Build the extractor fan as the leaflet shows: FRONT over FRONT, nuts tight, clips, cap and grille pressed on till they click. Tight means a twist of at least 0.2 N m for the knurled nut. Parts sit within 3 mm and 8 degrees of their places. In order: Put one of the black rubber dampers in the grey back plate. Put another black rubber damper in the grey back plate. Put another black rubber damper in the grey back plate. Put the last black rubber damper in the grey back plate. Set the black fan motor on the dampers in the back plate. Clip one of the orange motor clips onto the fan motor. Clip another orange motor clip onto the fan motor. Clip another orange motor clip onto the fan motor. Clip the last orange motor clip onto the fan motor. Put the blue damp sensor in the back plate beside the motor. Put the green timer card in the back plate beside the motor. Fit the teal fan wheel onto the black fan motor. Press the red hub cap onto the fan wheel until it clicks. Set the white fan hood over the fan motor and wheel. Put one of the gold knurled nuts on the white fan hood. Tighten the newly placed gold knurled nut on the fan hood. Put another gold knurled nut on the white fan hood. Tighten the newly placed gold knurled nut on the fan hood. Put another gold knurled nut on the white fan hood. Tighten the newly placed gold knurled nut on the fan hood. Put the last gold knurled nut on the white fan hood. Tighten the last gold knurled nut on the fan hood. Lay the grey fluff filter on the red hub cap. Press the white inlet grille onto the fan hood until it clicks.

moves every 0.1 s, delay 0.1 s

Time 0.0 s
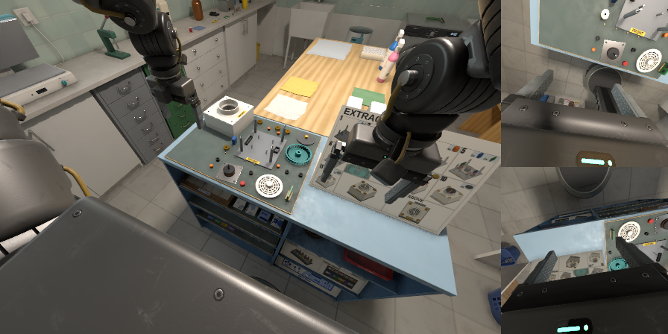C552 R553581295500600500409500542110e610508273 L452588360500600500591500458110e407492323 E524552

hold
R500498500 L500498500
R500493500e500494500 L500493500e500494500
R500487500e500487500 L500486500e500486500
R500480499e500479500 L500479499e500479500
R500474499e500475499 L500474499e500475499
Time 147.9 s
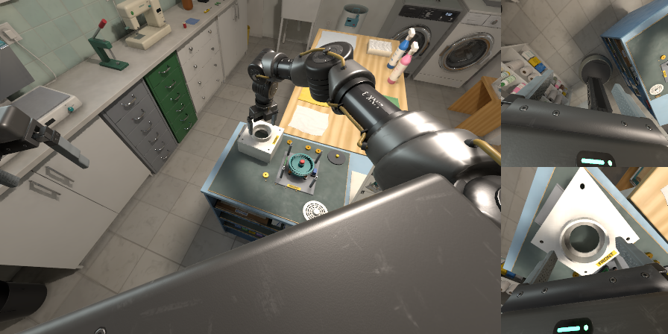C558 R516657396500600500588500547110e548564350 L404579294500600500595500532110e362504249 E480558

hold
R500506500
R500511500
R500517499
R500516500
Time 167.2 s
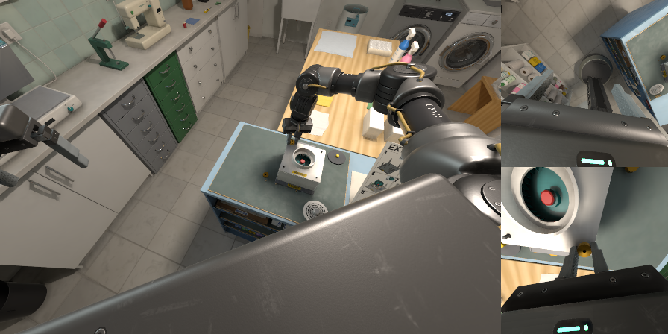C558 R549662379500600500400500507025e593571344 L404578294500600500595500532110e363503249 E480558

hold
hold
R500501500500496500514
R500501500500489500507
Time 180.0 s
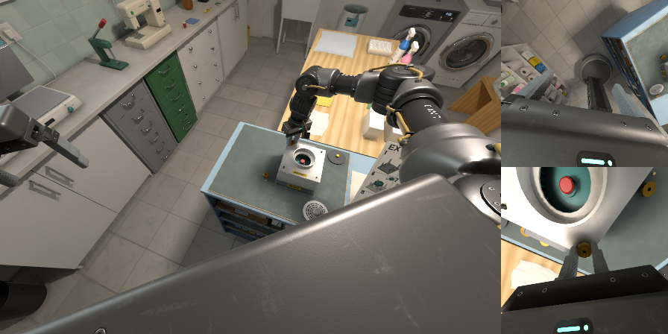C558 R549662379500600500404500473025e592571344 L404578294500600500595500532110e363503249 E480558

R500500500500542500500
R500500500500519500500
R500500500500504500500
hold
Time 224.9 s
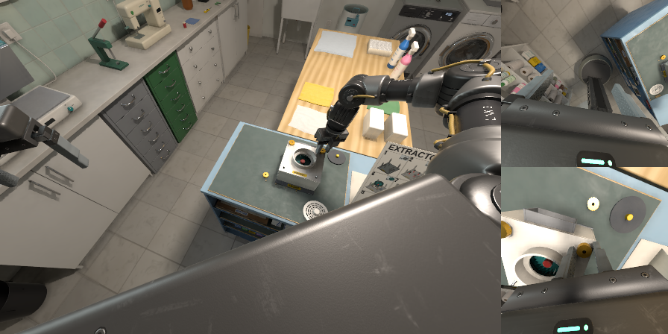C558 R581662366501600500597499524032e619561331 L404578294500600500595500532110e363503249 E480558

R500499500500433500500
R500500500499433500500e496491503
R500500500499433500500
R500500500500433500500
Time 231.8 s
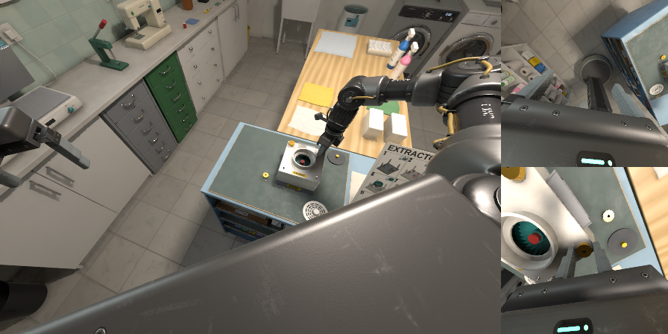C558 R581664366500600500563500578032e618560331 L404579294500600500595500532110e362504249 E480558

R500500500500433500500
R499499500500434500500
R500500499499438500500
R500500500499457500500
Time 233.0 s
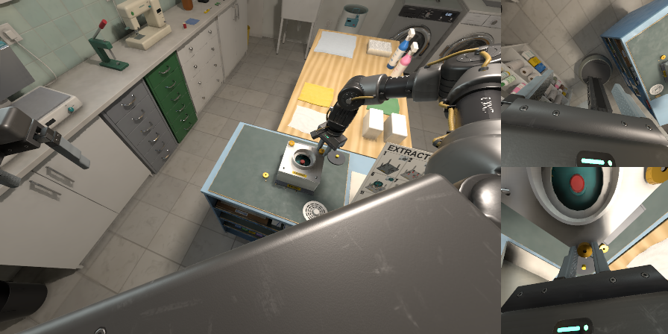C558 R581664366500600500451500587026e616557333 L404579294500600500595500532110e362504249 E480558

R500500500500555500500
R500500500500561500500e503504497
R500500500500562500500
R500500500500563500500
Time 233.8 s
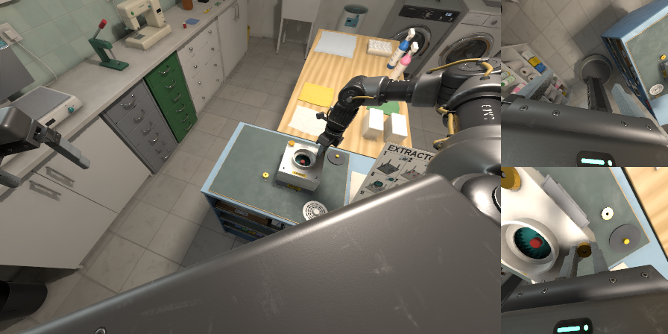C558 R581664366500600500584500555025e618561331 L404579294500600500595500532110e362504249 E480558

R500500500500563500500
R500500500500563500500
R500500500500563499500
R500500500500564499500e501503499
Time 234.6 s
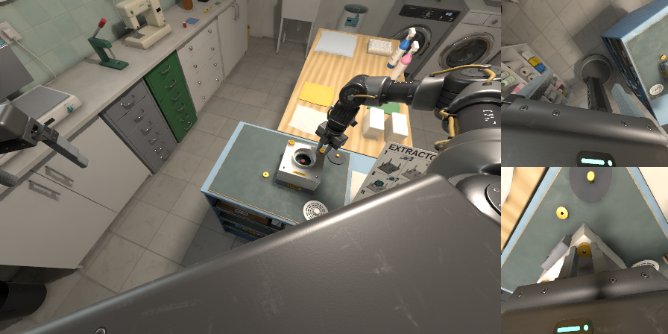C558 R581662366500600500549500413025e620564329 L404578294500600500595500532110e363503249 E480558

R501500500500563500500
R500500500500563500500e499504500
R500500500500563500500
R500500500500563500500
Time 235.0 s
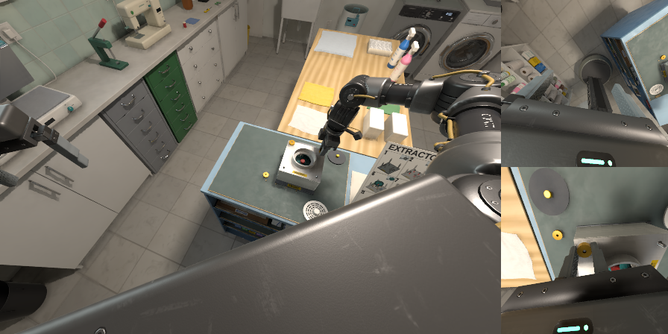C558 R581663366500600500469500405025e620567329 L404578294500600500595500532110e363503249 E480558

R500500500500563500500
R501500500500563500500
R501500500500551500500e500501500
R500500500500529500500
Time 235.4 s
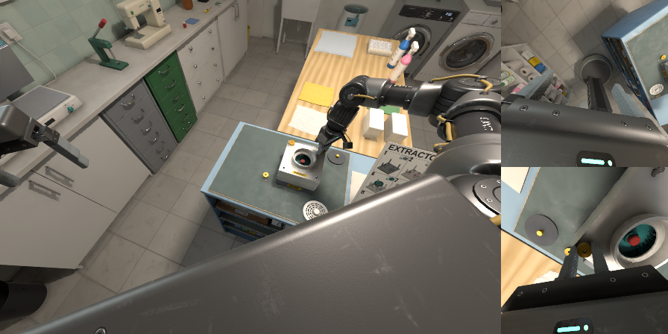C558 R581663366500600500410500457025e620569328 L404579294500600500595500532110e363503249 E480558

R500500500500511500500
hold
hold
R500500500500513500500
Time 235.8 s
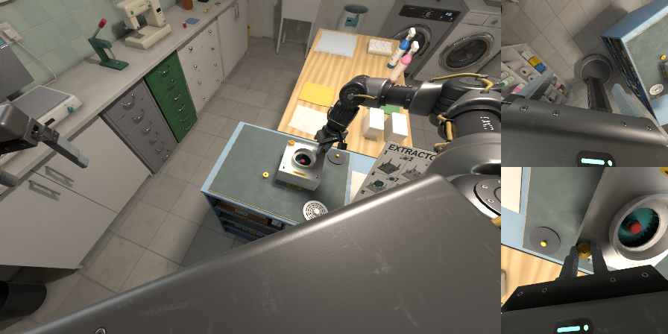C558 R581663366500600500404500472023e620568328 L404578294500600500595500532110e363503249 E480558

R500500500500524500500
R500500500500522500500
hold
hold
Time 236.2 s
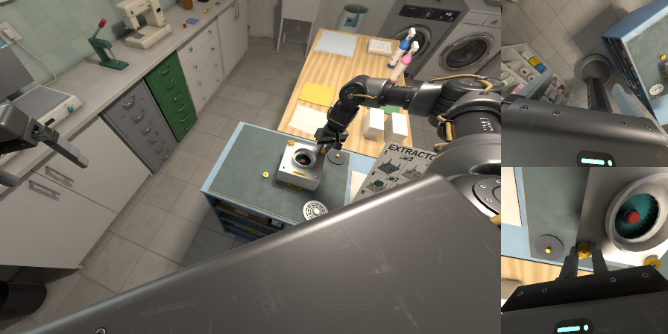C558 R581663366500600500400500493024e620569328 L404578294500600500595500532110e363503249 E480558

R500500500500502500500
hold
R500500500500502500517
hold
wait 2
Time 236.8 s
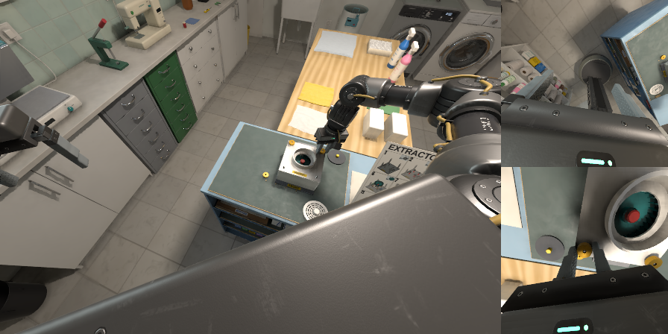C558 R581663366500600500400500494036e620569328 L404578294500600500595500532110e363503249 E480558

hold
hold
R500497500
R500493500
R500489501500497500500
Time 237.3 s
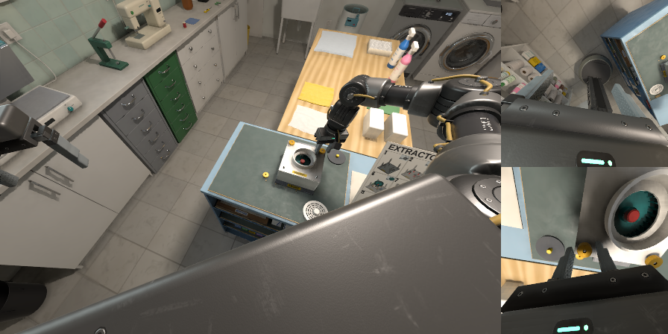C558 R581662366500600500400500495040e620569328 L404578294500600500595500532110e363503249 E480558

R501487502500491500500
R502485503500484500500
R502485505500476500500
R502487507500468500500
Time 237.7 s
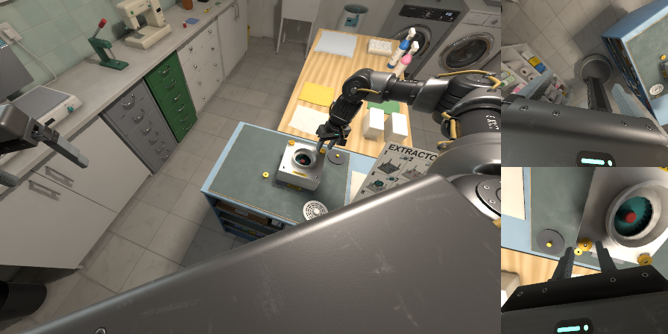C558 R581657367500600500402500481040e621567328 L404578294500600500595500532110e363503249 E480558

R503491510500460500500
R504496510500455500500
R504499511500453500500
R504500511500453500500e494494506
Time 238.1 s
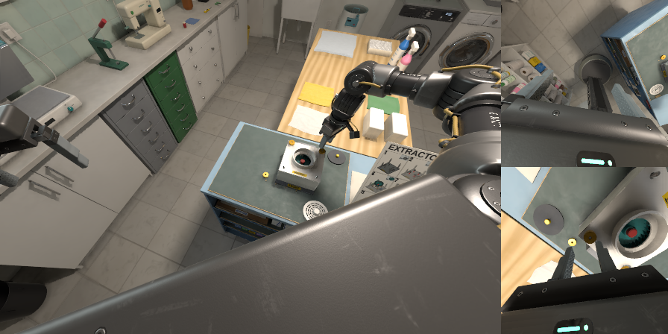C558 R583654371500600500424500435040e621565329 L404578294500600500595500532110e363503249 E480558

R504500511500453500500e494493506
R504499511500453500500
R504500511500452500500
R504501511500452500500
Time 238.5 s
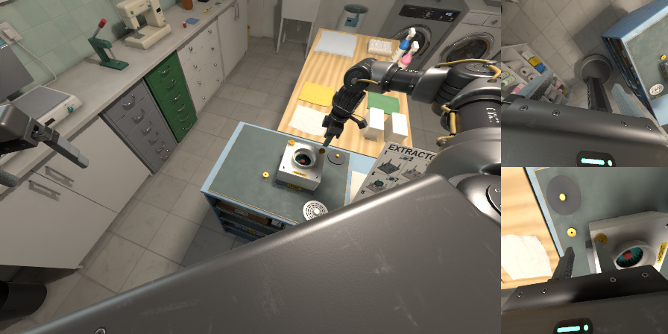C558 R584654375500600500475500403040e618563330 L404578294500600500595500532110e363503249 E480558

R504504510501453500500
R504509511501453500500
R504516510501453500500
R504525510500454499500e486506509
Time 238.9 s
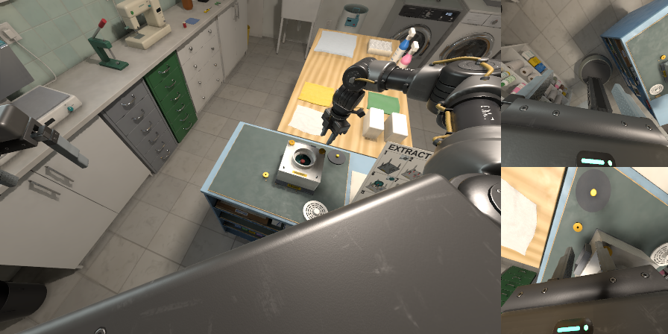C558 R586657379500600500536500407040e616562332 L404578294500600500595500532110e363503249 E480558

R503535510500457500500e483509509
R503539509500463500500e481515510
R503540507501469500500
R502534505501477500500
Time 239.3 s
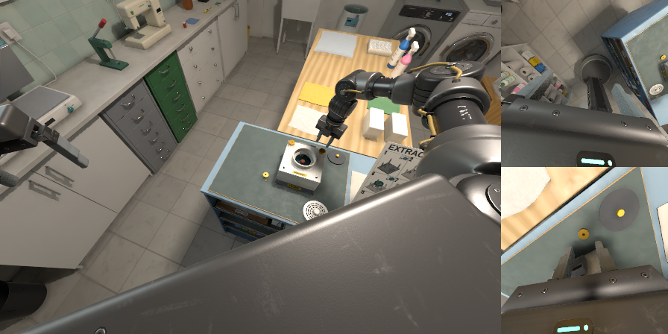C558 R587669382500600499579499438040e610566336 L404578294500600500595500532110e363503249 E480558

R501524503501485500500
R501514501500491500500
R500509500
hold
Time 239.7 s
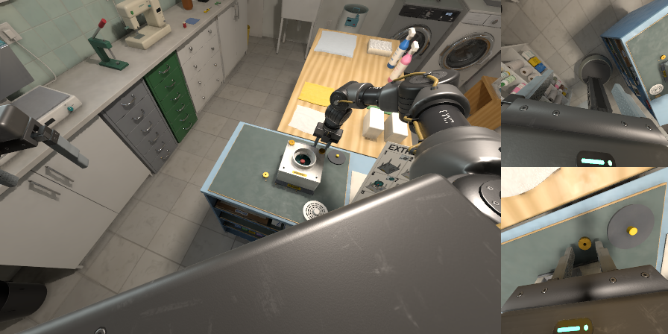C558 R587678383500600499589500455040e605572338 L404578294500600500595500532110e362503249 E480558

R500502500
hold
hold
hold
R500504499
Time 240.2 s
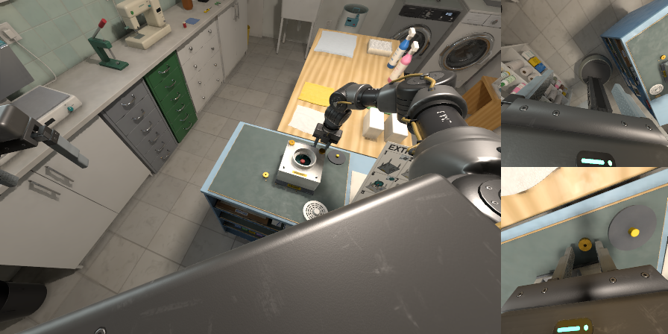C558 R587679383500600500589500455040e605572338 L404578294500600500595500532110e363503249 E480558

R500508498501500500500
R500512498
R500512499
R500510500
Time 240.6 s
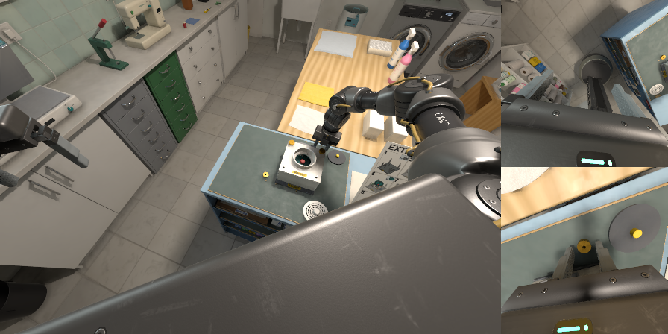C558 R588682383500600500589500455040e605574337 L404578294500600500595500532110e363503249 E480558

R500509500
hold
hold
hold
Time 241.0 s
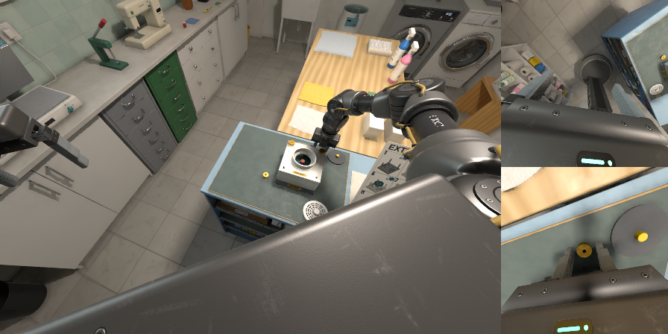C558 R588685383500600500589500455040e603576338 L404578294500600500595500532110e363503249 E480558

R500500500500500500460
hold
hold
hold
R500498500
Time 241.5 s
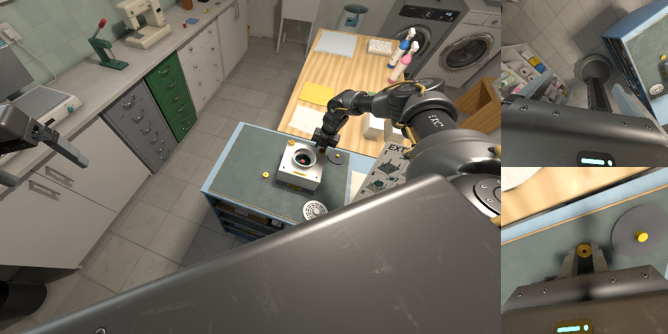C558 R588685383500600500589500455025e603576338 L404578294500600500595500532110e363503249 E480558

R500492500
R500484500
R500474499
R500465498
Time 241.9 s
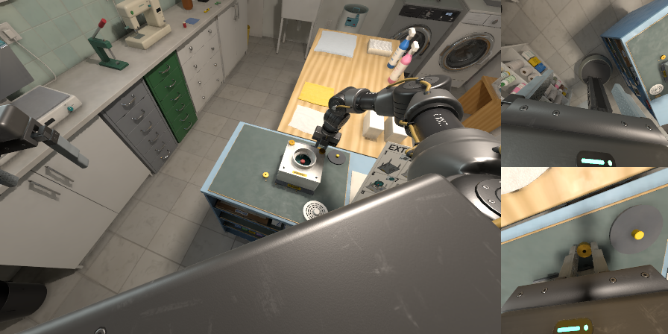C558 R588682383500600500589500455025e604575337 L404578294500600500595500532110e363503249 E480558

R499454497500498500500
R497448493500494500500
R495450485499488500500
R493456476499482500500e521472490
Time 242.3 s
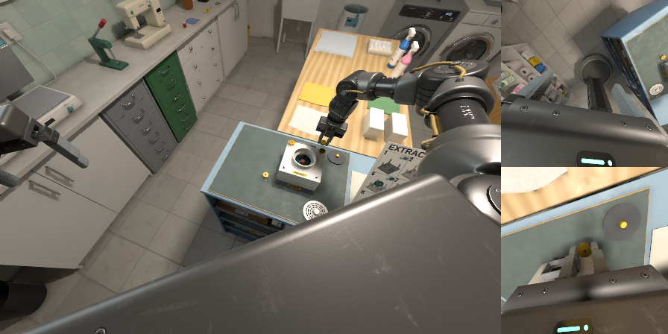C558 R587665381500600501591500459025e611565335 L404578294500600500595500532110e363503249 E480558

R490466467499474500500e521475487
R487475460499468500500e520483486
R484486452499463500500e519490485
R483495449499460500500
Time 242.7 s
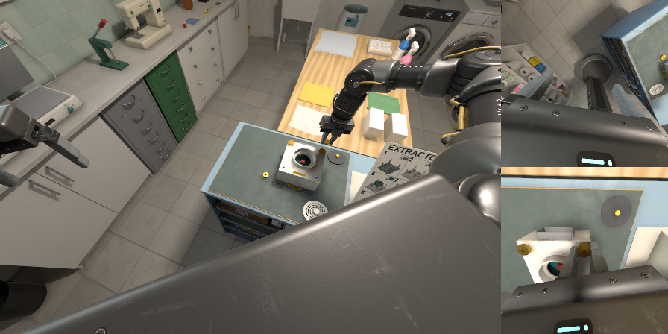C558 R583652369500600501600500492025e619556331 L404579294500600500595500532110e363503249 E480558

R483500446499457500500
R483501447499457500500
R483503449500460500500
R484505453500463501500
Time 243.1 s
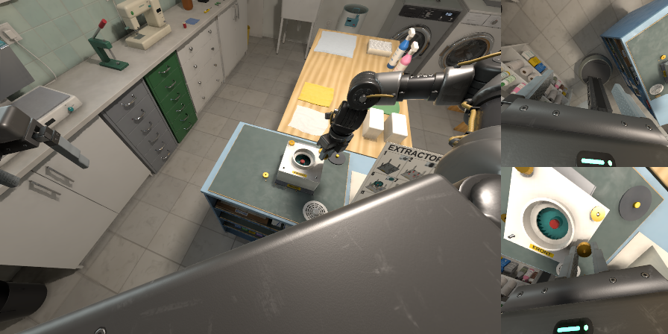C558 R576652349500600500589500545025e624556326 L404579294500600500595500532110e362503249 E480558

R487506461499470501500
R490507469499476500500
R493506480499483500500e496502504
R496506487500489500500
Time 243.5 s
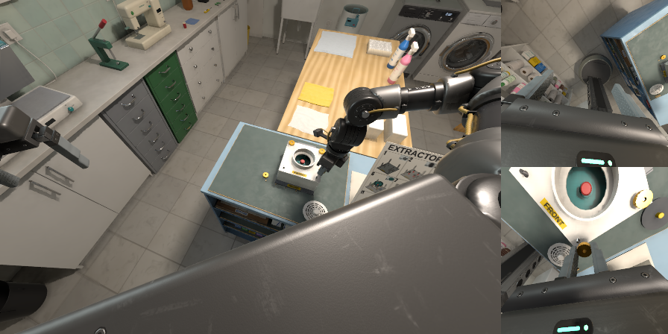C558 R571655336500600500566500575025e625558326 L404579294500600500595500532110e362503249 E480558

R498503494500495500500
hold
hold
R500500500
hold
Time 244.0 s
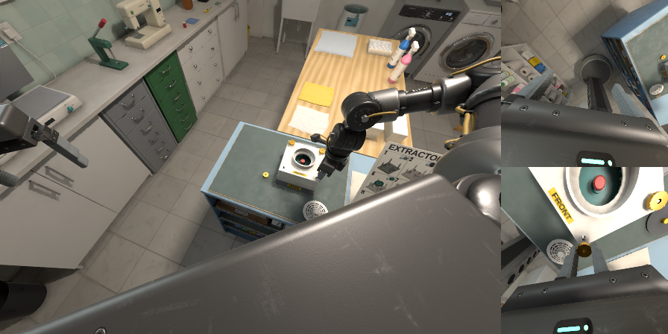C558 R570655333500600500560500580025e623558327 L404578294500600500595500532110e363503249 E480558

hold
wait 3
R497503502
R494506504
R493508504
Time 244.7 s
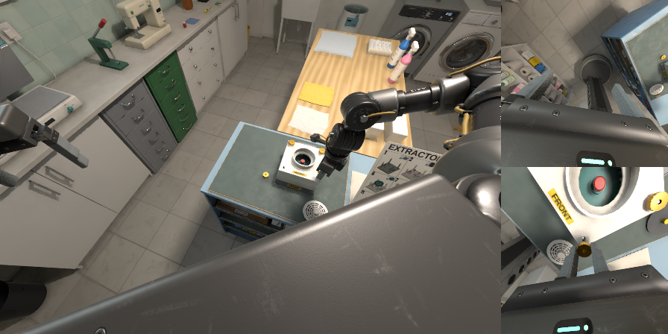C558 R570656334500600500561500580025e623558327 L404578294500600500595500532110e363503249 E480558

R495507503
R498506502
R500505501
R501505499
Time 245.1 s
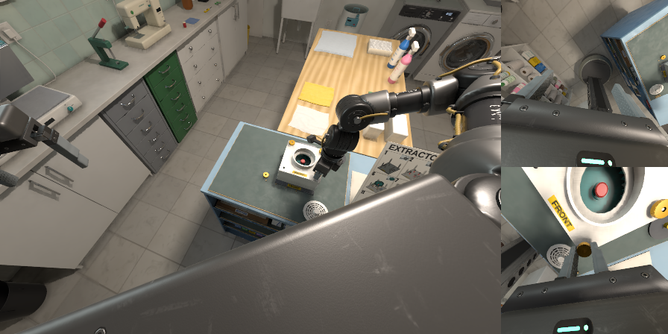C558 R568659335500600500561500580025e621559329 L404578294500600500595500532110e363503248 E480558

R501504498
R501503499
R500502500
R500502500
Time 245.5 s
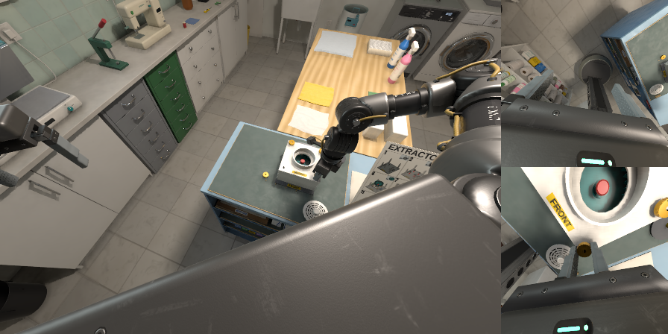C558 R568660335500600500561500580025e621560329 L404578294500600500595500532110e363503249 E480558

R499502500
hold
hold
R500500500
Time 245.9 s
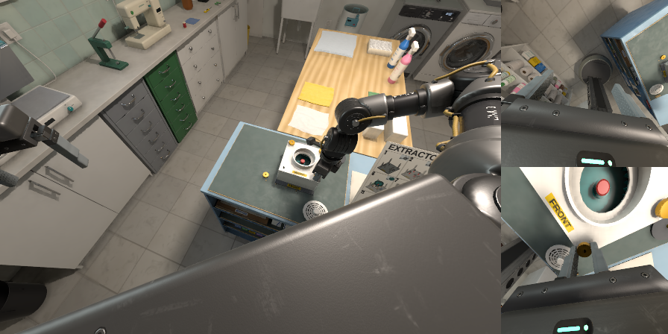C558 R568661335500600500561500580025e620561329 L404578294500600500595500532110e362503249 E480558

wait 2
R500501500
hold
R500501500500504500500
R499501500500510500500
